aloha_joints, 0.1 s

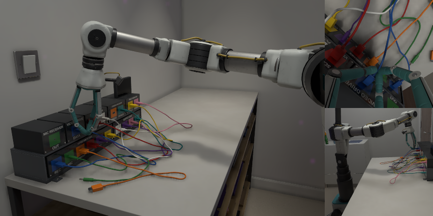R joints 101 25 -78 69 -101 95 119, 714 -79 121, 21 -1 -98, -23 97 -6, 0, tips 0 -10 199, 4 2 200, -4 3 199. Torso joints 246. Base. Camera 199 549 393, 37 -89 -25, -93 -38 -1
[1.755, 0.443, -1.361, 1.207, -1.766, 1.654, 2.071, 0.00, 0.000, -0.010, 0.199, 0.004, 0.002, 0.200, -0.004, 0.003, 0.199, 0.246, 0.000, 0.000, 0.000]

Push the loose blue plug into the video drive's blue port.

[1.754, 0.440, -1.361, 1.195, -1.767, 1.651, 2.063, 0.07, 0.000, 0.005, 0.193, -0.016, -0.010, 0.190, 0.015, -0.008, 0.190, 0.246, 0.000, 0.000, 0.000]
